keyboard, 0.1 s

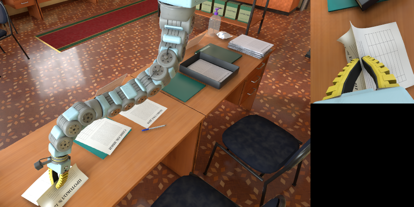R -428 906 520, -21 91 -36, -86 0 50, 0. Base. Camera 1712, -1 65 76, 100 1 0

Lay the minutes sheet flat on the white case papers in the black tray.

> r19 w9 e1
